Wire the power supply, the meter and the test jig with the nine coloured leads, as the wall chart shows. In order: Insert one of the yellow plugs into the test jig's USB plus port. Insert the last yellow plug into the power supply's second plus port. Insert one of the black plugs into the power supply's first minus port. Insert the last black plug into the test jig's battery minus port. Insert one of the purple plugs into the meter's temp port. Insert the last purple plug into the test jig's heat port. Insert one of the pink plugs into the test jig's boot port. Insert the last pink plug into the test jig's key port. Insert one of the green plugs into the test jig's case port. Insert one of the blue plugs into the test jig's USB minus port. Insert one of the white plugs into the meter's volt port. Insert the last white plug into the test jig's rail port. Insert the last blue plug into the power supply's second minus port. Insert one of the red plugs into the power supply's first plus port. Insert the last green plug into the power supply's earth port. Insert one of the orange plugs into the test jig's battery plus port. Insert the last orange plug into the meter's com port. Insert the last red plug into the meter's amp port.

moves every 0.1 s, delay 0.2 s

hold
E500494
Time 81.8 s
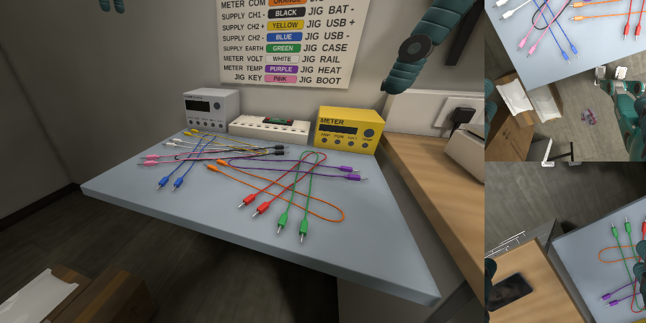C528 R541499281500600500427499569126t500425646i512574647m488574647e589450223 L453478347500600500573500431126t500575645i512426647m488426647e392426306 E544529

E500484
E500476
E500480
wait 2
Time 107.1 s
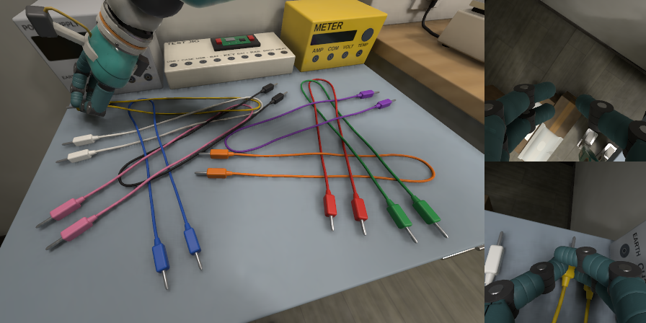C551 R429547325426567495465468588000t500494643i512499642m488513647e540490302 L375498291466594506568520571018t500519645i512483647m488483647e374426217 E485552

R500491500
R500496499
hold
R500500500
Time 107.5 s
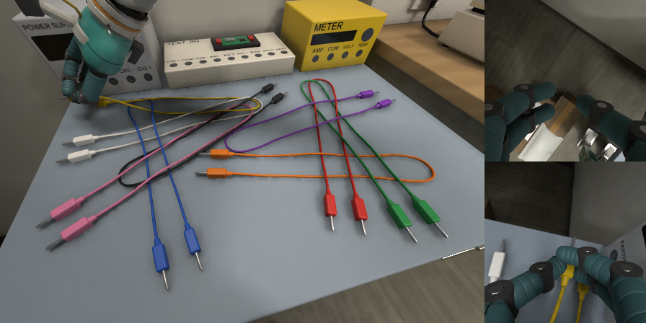C551 R429542325426567495465468588000t500493644i512500643m488513647e541487303 L375498291467594506568520571018t500519645i512483647m488483647e374426217 E485552

hold
hold
hold
R500491494497503500500
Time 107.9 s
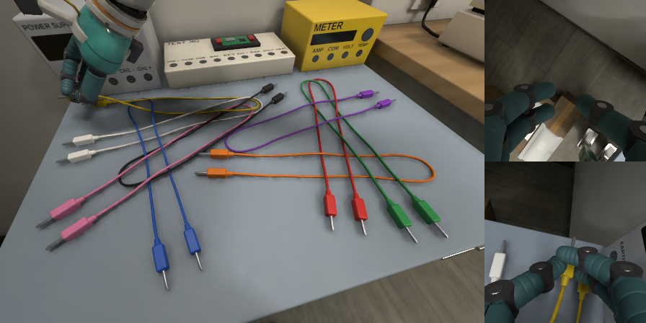C551 R429542325426567495465468588000t500493644i512500643m488513647e541486303 L375498291467594506568520571018t500519645i512483647m488483647e374426217 E485552

R502480489493508500500
R506467488488515502500
R510459490483520503500
R513454495479524505500
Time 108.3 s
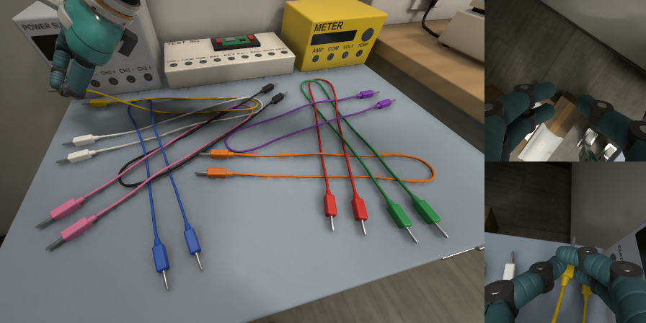C551 R429536322425566496473474593000t500493644i512500643m488513647e543483305 L375498291467594506568520571018t500519645i512483647m488483647e374426217 E485552

R514452501477526507500m500482492
R514454506475527508500 L500500500
R511459509472528508500t500510496
R509469511470528508500
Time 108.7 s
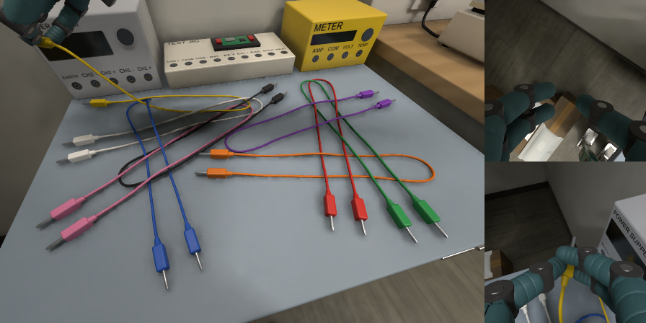C551 R435516321420560505508503600000t500493644i512500643m488513647e554470310 L375498291467594506568520571018t500519645i512483647m488483647e374426217 E485552

R507477512469528509500t500511495i500496498m500480491
R506484513468528509500t500510495i500497499m500481492
R506489513467528509500e506514497
R508492513466527508500
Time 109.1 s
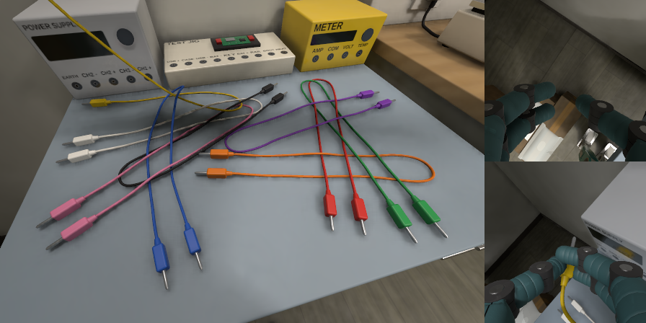C551 R439504326417554514543547577000t500493644i512500643m488513647e562471310 L375498291467594506568520571018t500519645i512483647m488483647e374426217 E485552

R510493514466527508500
R513494515466527507500
R516494515466528506500
R520496515467528505500t500512495i500496498m500480491
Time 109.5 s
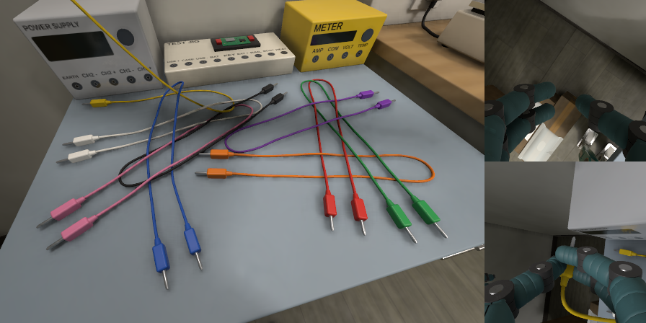C551 R442500332418553520557579524000t500492644i512500643m488513647e564477309 L375498291467594506568520571018t500519645i512483647m488483647e374426217 E485552

R522499516468528504500t500510495i500498498m500482491
R525505517468528504500t500512495i500496498m500480491
R526512517469528503500t500510495i500498498m500482491
R527522517471528502500
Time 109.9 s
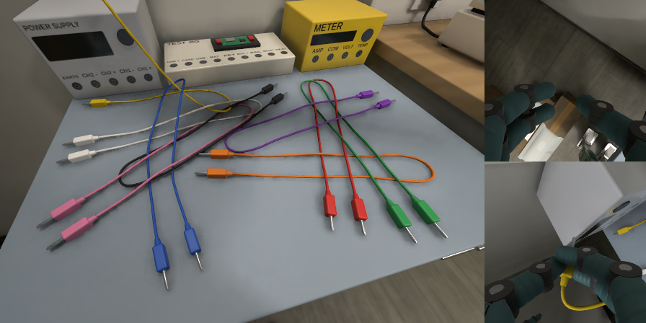C551 R451499339423559526548579461000t500492645i512499643m488513647e567481307 L375498291467594506568520571018t500519645i512483647m488483647e374426217 E485552

R527530517473528502500
R525538516475527501500m500482492e507514494
R521542516477527500500
R509541515480526500500
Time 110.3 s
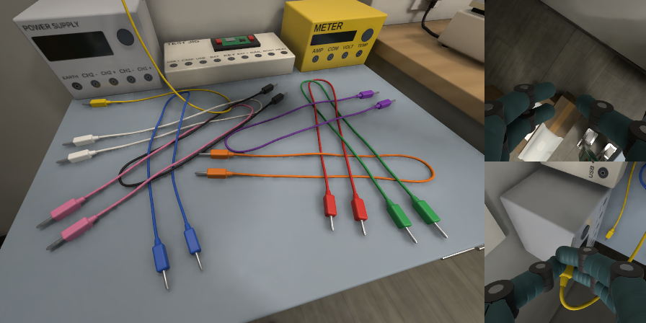C551 R463510346432568528520554418000t500492644i512500642m488513647e571487305 L375498291467594506568520571018t500519645i512483647m488483647e374426217 E485552

R497537513483523501500
R490528508489516502500t500513493i500495498m500479490
R489521504494509501500t500512494i500496498m500480491
R492511501498504500500
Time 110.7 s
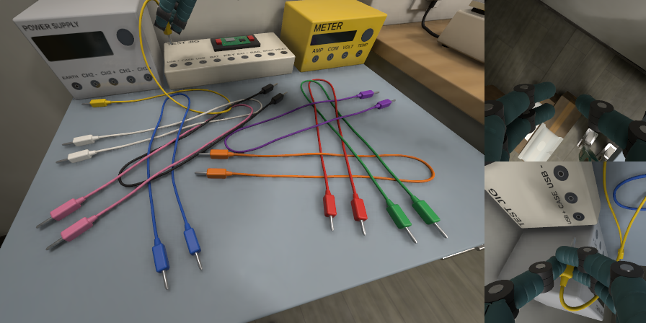C551 R466527353442576530487528405000t500492644i512500642m488513647e568493303 L375498291466594506568520571018t500519645i512483647m488483647e374426217 E485552

Rt500510496i500498499m500482492
hold
hold
R501501501
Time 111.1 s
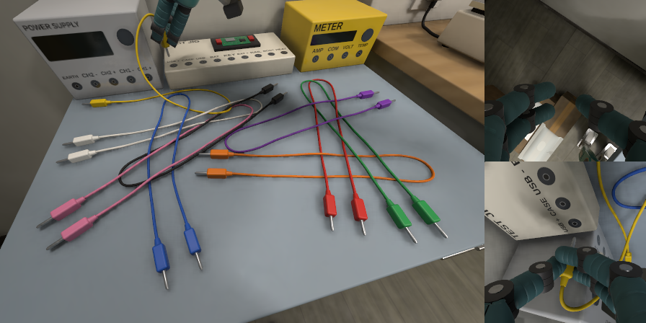C551 R463531353444577531482525405000t500492645i512499643m488512647e563495302 L375498291466594506568520571018t500519645i512483647m488483647e374426217 E485552

R502503501501500500500
R503504501502500500500
R502505500
R501505500
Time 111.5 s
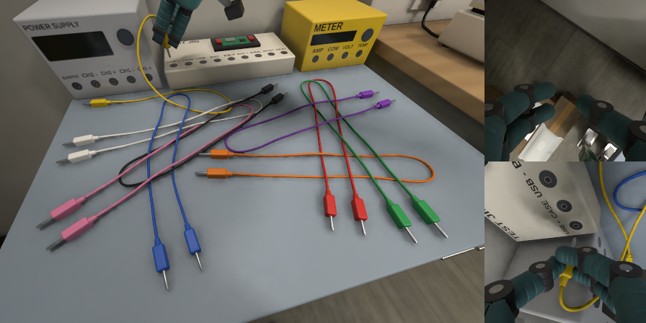C551 R464532353444576531482526405000t500492645i512499643m488512647e564496302 L375498291467594506568520571018t500519645i512483647m488483647e374426217 E485552

R500505500
R500505500
R500505500
R500505500
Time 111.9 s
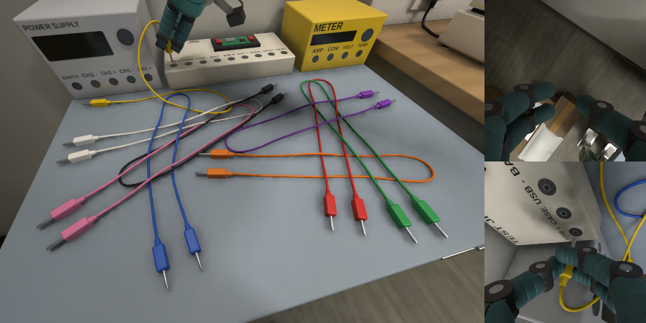C551 R464534353444576532482527405000t500492645i512499643m488512647e564497301 L375498291467594506568520571018t500519645i512483647m488483647e374426217 E485552

R500505500
R500505500
R500505500
R500505500
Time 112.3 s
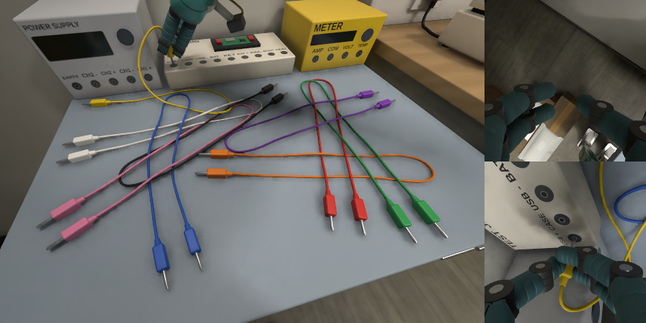C551 R464536354444576532482527405000t500492645i512499643m488512647e564498301 L375498291467594506568520571018t500519645i512483647m488483647e374426217 E485552

hold
R500503499500500500500t500512494i500497498m500480491
Rt500515492i500494497m500478489
R500502500t500518490i500492495m500476487
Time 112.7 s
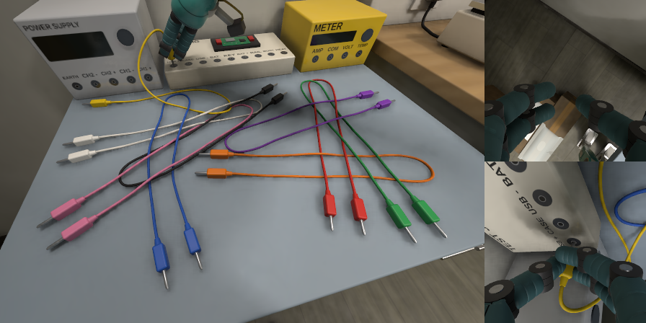C551 R464537354443576532482527405000t500492645i512499643m488512647e564498301 L375498291467594506568520571018t500519645i512483647m488483647e374426217 E485552

Rt500525484i500489493m500475488
R500504500t500527481i500487492m500473486
R500507500t500528481i500487492m500472485
R500510500m500471485
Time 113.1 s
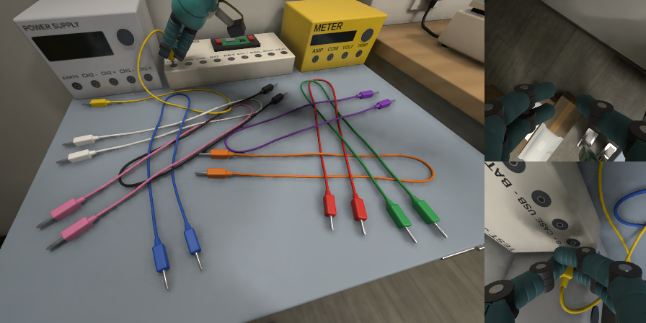C551 R464537354443576532482527405000t500493644i512498641m488513647e564499300 L375499291467594506568520571018t500519645i512483647m488483647e374426217 E485552

R500511500
R501509500
R501511500
R501512500
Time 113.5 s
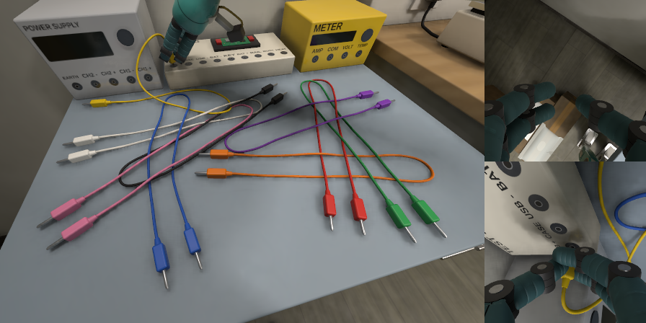C551 R464539354443575533482527405000t500495643i512497641m488513647e564500300 L375498291466594506568520571018t500519645i512483647m488483647e374426217 E485552

R501512500
R501513499
R501513499
hold
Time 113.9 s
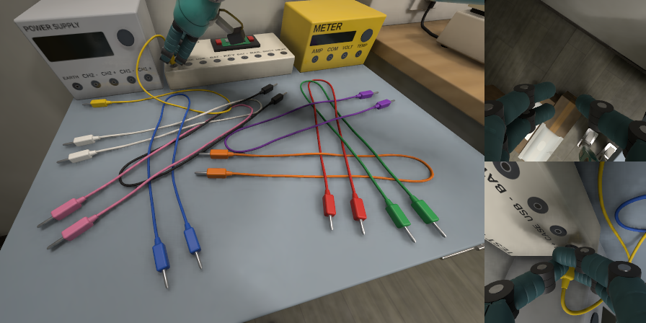C551 R464539354442575533482527406000t500495643i512497641m488513647e564500300 L375499291467594506568520571018t500519645i512483647m488483647e374426218 E485552

hold
hold
R502512500
hold
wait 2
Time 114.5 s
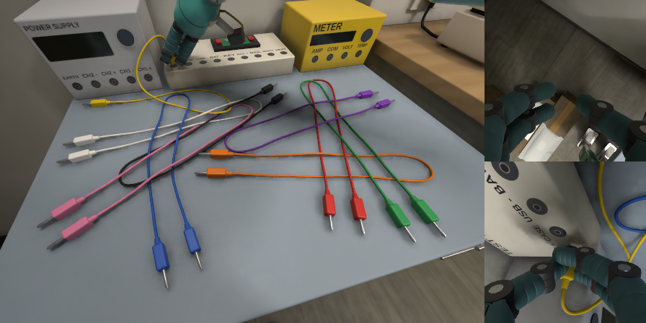C551 R464540354442575533482527406000t500495643i512497641m488513647e564500300 L375499291467594506568520571018t500519645i512483647m488483647e374426218 E485552

hold
R501503500
R501498500
R501497500
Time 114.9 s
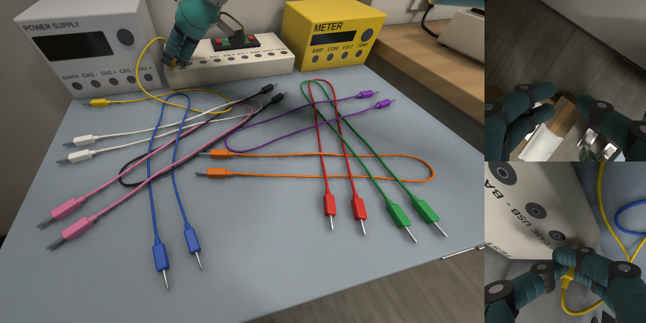C551 R464540354442575532482527405000t500495643i512497641m488513647e564500300 L375498291466594506568520571018t500519645i512483647m488483647e374426217 E485552

hold
hold
hold
R500500500
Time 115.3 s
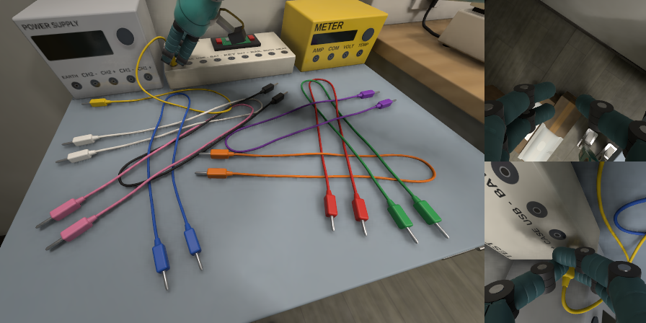C551 R464540354443576532482526405000t500495643i512497641m488513647e564500300 L375498291467594506568520571018t500519645i512483647m488483647e374426217 E485552

hold
hold
hold
R500500500
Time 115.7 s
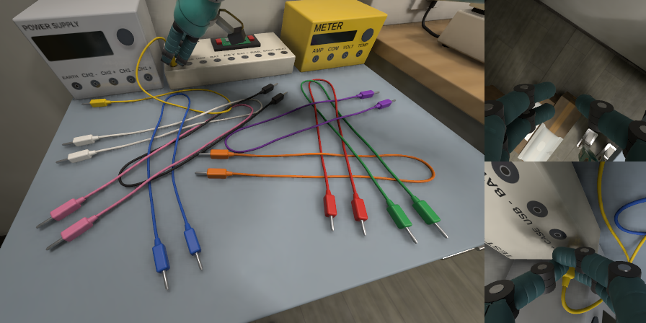C551 R464540354443576532482527405000t500495643i512497641m488514647e564500300 L375498291466594506568519571018t500519645i512483647m488483647e374426217 E485552

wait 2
Ri500489493
Rt500523484m500471485
Rt500511493i500496497m500485494
Rt500498500i500502500m500500501
Rt500497500i500504500m500502500
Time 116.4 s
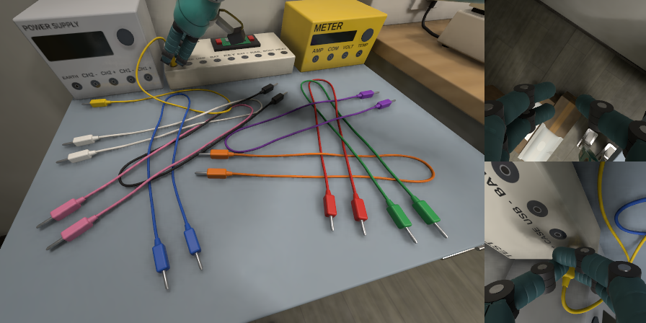C551 R464540354443576532482527405000t500495643i512497641m488514647e564500300 L375498291466594506568520571018t500519645i512483647m488483647e374426217 E485552

Rt500496500i500505501m500503500
Rt500495500i500506501m500503499
Rt500492501i500512503m500505499
Rt500493501i500513503m500503499
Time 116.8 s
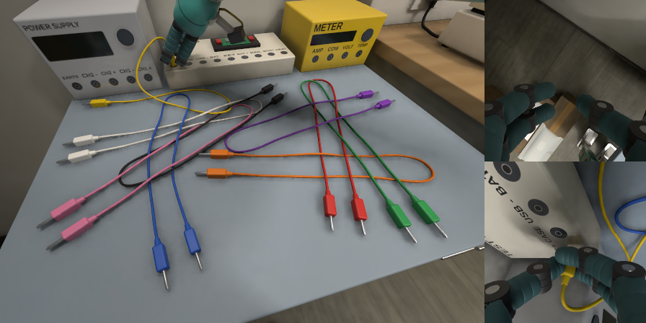C551 R464540354443576532482527405000t500491643i512500641m488516648e564500300 L375498291466594506568520571018t500519645i512483647m488483647e374426217 E485552

Rt500494502i500512504m500500499
hold
Ri500505502m500498500
Ri500505502
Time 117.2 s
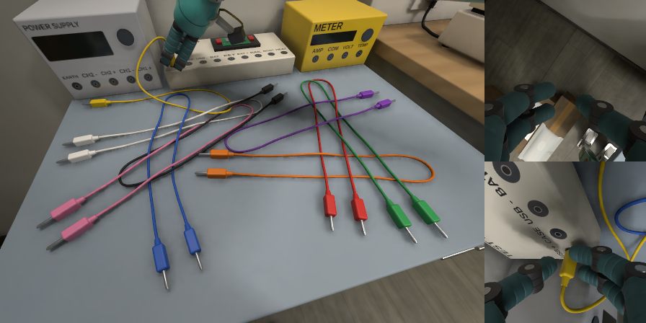C551 R464540354443576532482527405016t500483644i512513644m488519647e564500300 L375498291466594506568520571018t500519645i512483647m488483647e374426217 E485552

Ri500506502
R504494497i500507503
R509483493
R512476481497503503500i500503501
R512477464492507506500i500499500
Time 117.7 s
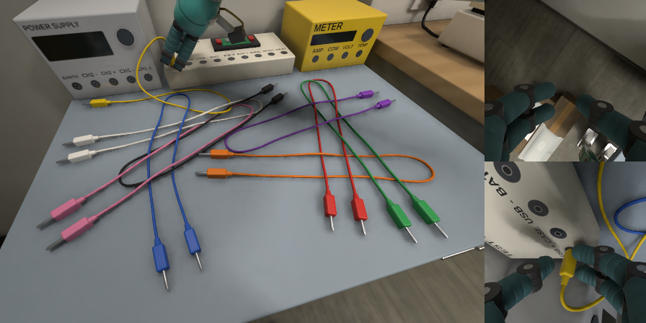C551 R465539353444576532482527405019t500481645i512517646m488517647e565499300 L375499291467594506568520571018t500519645i512483647m488483647e374426217 E485552

R502488453487512508500i500498499
R487501450482515510500
R471511457479518512500
R460514471477519513500
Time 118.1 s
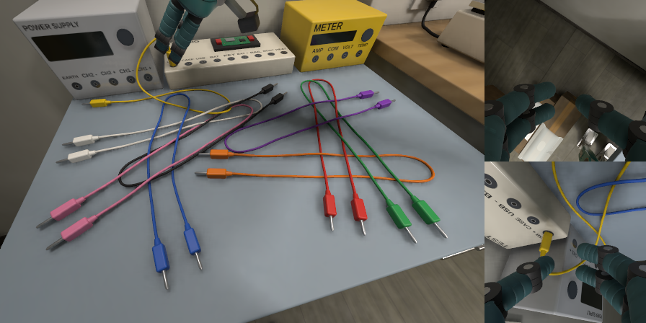C551 R468530340441575530471515405020t500481645i512519647m488517647e572502298 L375498291466594506568520571018t500519645i512483647m488483647e373426217 E485552

R454515487476520512500
R452515502475520512500
R457513518478517510500
R466511530483513508500
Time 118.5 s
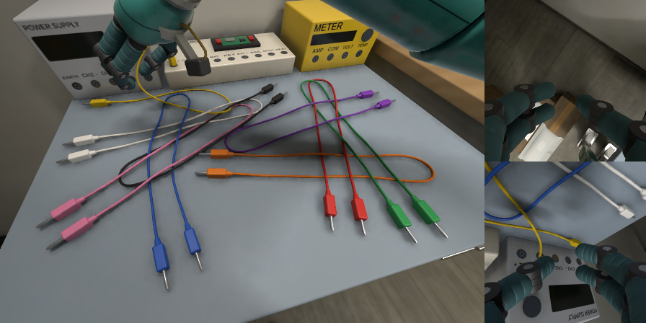C551 R453536327435573522447478418019t500481645i512518647m488517647e560513290 L375498291466594506568520571018t500519645i512483647m488483647e374426217 E485552

R478512529489509505500
R490516518494506503500
R497514508497503502500
hold
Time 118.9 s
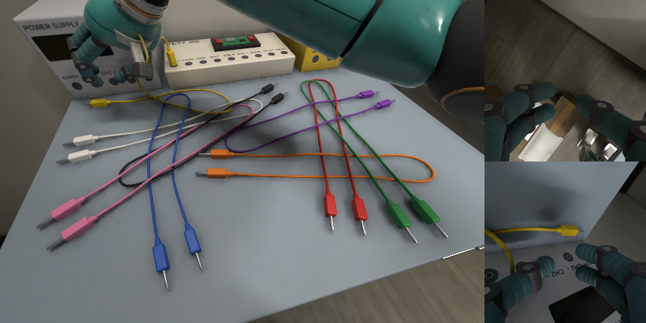C551 R438541335431570516437451440019t500481645i512518647m488517647e543512289 L375498291466594506568520571018t500519645i512483647m488483647e374426217 E485552

R500501501
hold
hold
hold
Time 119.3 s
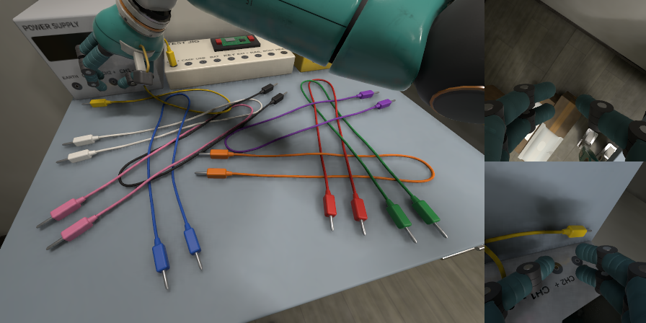C551 R437545337430570516436449443019t500481645i512518647m488517647e541512288 L375498291466594506568520571018t500519645i512483647m488483647e374426217 E485552

hold
R500502500
R499505500500500499500
R498506499
R499505499
R500505499
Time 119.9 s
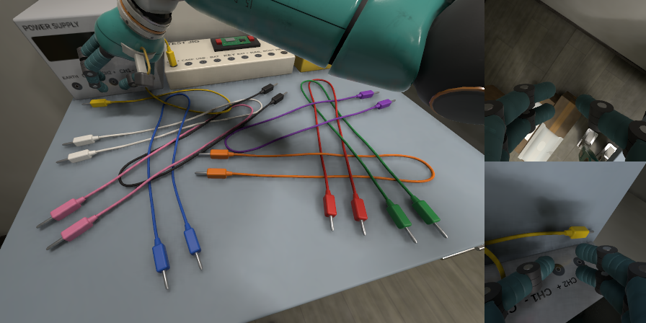C551 R437546338430570516436449443019t500481645i512518647m488517647e541512288 L375498291467594506568520571018t500519645i512483647m488483647e374426217 E485552

R500506500
R500505500
R500505500
R500505500
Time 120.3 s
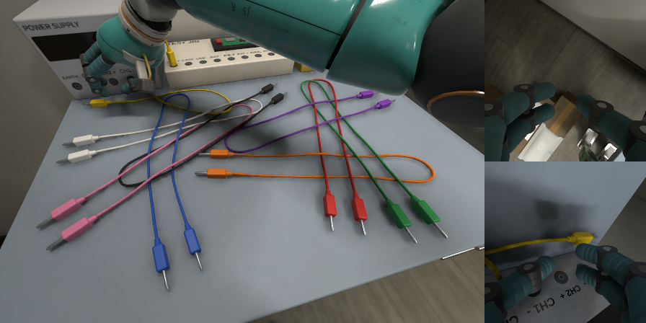C551 R436548337431570516435449443019t500481645i512518647m488517647e540512287 L375498291466594506568520571018t500519645i512483647m488483647e374426217 E485552

R500505500
R500505500
R500506500
R500500500t500500501
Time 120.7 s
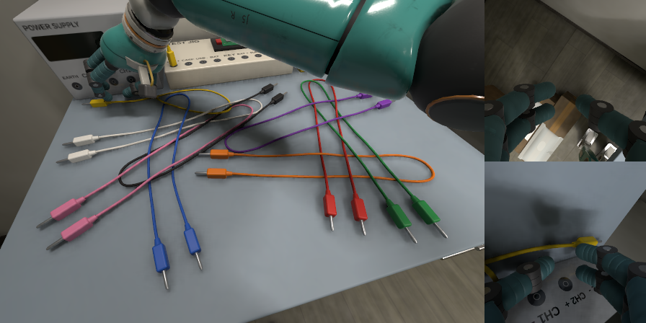C551 R436550337431570516435449443019t500481645i512518647m488517647e540513287 L375498291467594506568520571018t500519645i512483647m488483647e374426217 E485552

Rt500498501
Rt500498501
Rt500498501
hold
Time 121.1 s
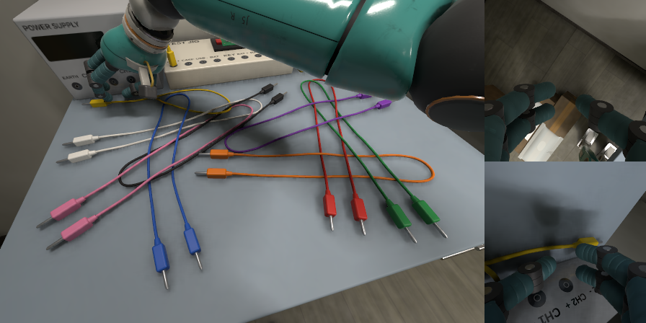C551 R436550337431570516435449443018t500483645i512518647m488517647e540513287 L375499291467594506568520571018t500519645i512483647m488483647e374426217 E485552

Rt500498501
R500500499
R500499495
R501499489
R502500486
R502500487
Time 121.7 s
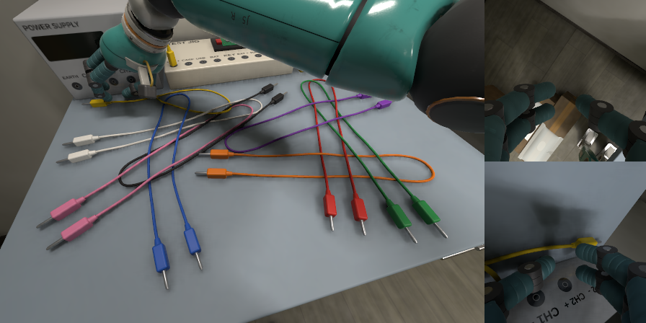C551 R437550337431570516435449443019t500482646i512518647m488517647e540513287 L375498291467594506568520571018t500519645i512483647m488483647e374426217 E485552

R501500487
R501500487
R501500487t500500499
R502500487
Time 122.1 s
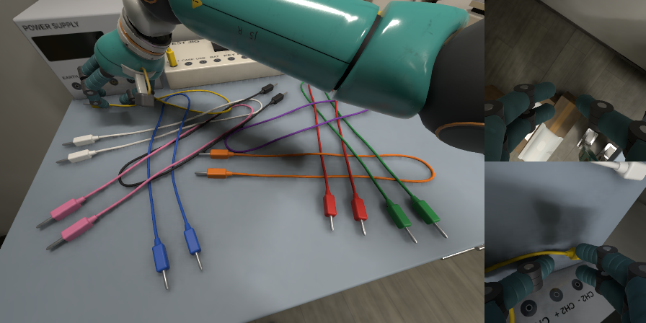C551 R437550331431570516435449443020t500481646i512518647m488517647e543516284 L375498291467594506568520571018t500519645i512483647m488483647e374426217 E485552

R502500486
R502500487
R501500487t500501500
R501500487
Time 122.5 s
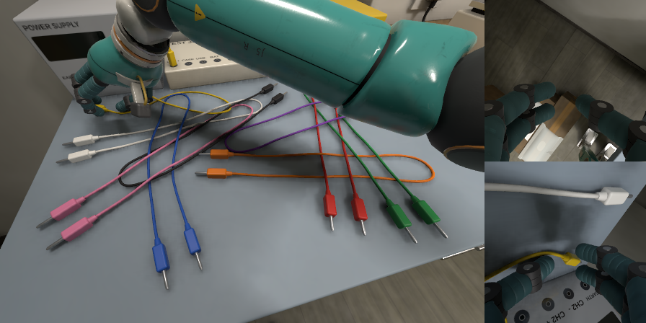C551 R438550325431570516435449443020t500481645i512518647m488517647e545519282 L375498291467594506568520571018t500519645i512483647m488483647e374426217 E485552

R502500487
R502499488
R501495493
R500491499
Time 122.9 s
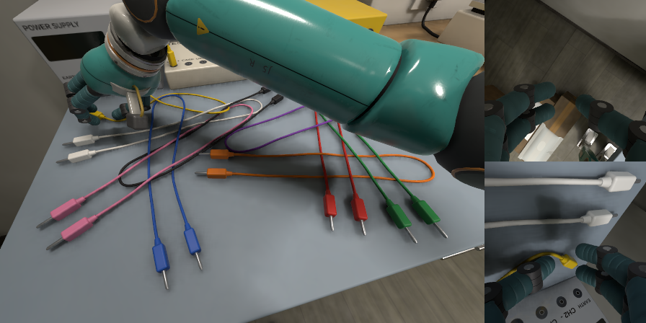C551 R439550320431570516435449443019t500482645i512518647m488517647e547522279 L375498291467594506568520571018t500519645i512483647m488483647e374426217 E485552

R499492502
R499497501
hold
hold
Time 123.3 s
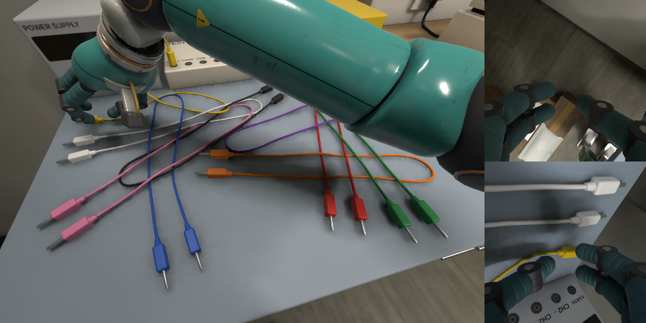C551 R439547318431570516435449443019t500482645i512518647m488517647e547522280 L375498291467594506568520571018t500519645i512483647m488483647e374426217 E485552

R503491501503497498500 L507504504501498503500
R508483502506494495500 L516510509501496506500
R520480504511488490500 L528519517501494508500
R534482506515483485500 L538525523501493509500
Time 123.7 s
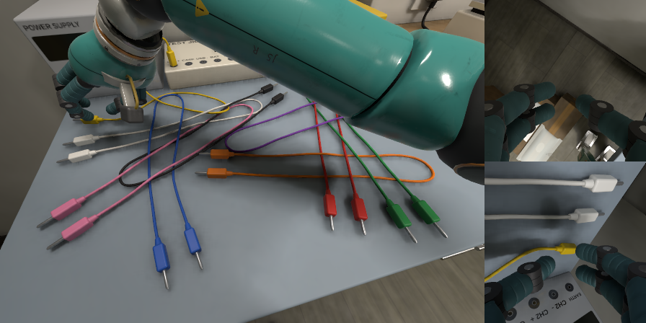C551 R440544319432571516436452440019t500482645i512518647m488517647e548521281 L377500292464593506566521573018t500519645i512483647m488483647e374426218 E485552

R544482509517480483500 L544529526502493510500
R549483510516479482500 L546531527503493510500e535510561
R552483510514479483500 L547532527503494509500e541515560
R553482510512480484500 L547531527503494509500e545520556
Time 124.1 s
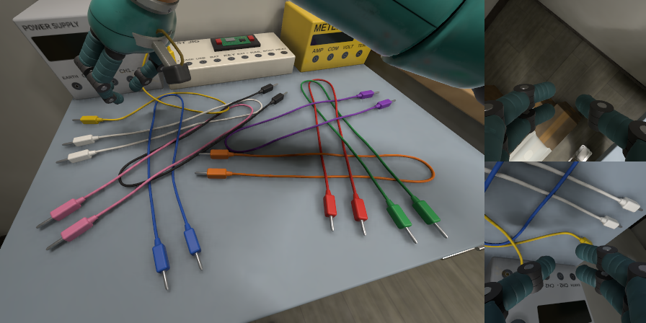C551 R455537321444581518447481417019t500482645i512518647m488517647e556513290 L393510301451587504555527579018t500519645i512483647m488483647e382428238 E485552

R555483510511480484500 L547534526502494509500
R556482511510480484500 L547532526503494509500
R556481511509480485500 L547531526504494510500
R556482511508480485500 L545532524504494510500
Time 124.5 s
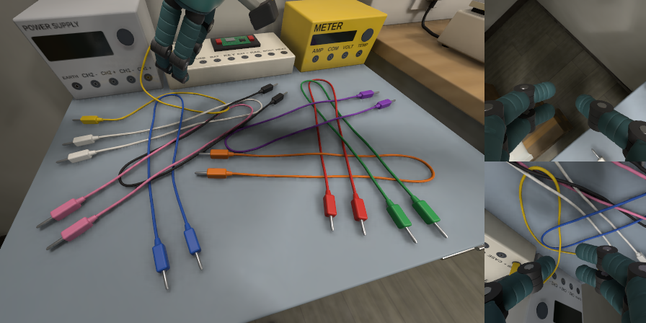C551 R478530326458589519472508404019t500482645i512518647m488517647e571502298 L412524313439579502543531585018t500519645i512483647m488483647e401436263 E485552

R556482511507480485500 L537533520504495509500
R556481511506480485500 L526531515503496508500
R556481510505480485500 L513527507502498505500
R555482510504480485500 L505520502501499502500
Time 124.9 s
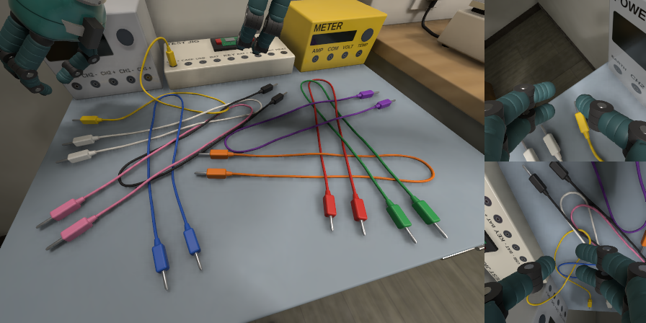C551 R503522331472594520505523403019t500482645i512518647m488517647e587490300 L429537323428570500531532590018t500519645i512483647m488483647e425452277 E485552

R555483511504480485500 L500511500501500501500
R555483511503479485500
R555482510502479485500 L500501500
R555482511502478485500
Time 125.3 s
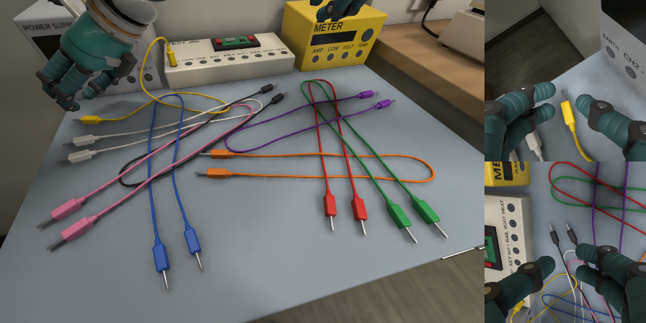C551 R527514336487597521538525411019t500482645i512518647m488517647e602477297 L431544324425567500528531591018t500519645i512483647m488483647e433462279 E485552

R555483511501477484500
R554483511500477483500
R552483510499476482500
R549484509498475482500
